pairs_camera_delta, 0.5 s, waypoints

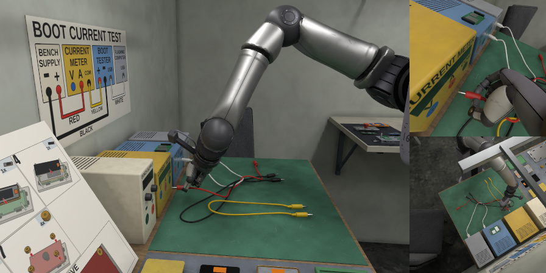R -54 136 798, -49 86 13, 16 -6 99, 2, tips 10 27 90, 16 45 91, 6 38 52, -8 37 46. Base. Camera 1200, -1 -96 -26

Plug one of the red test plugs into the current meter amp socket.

position x=-10 y=-3 z=+2 rotation rx=+1.6 ry=+8.6 rz=+8.5 grip=-2 thumb thumb_x=+2 thumb_y=+10 thumb_z=-4 index index_x=+3 index_y=-9 index_z=-6 middle middle_x=+0 middle_y=+0 middle_z=+0 ring ring_x=+0 ring_y=+0 ring_z=+1 | base forward=+0 left=+0 turn_left=+0.0
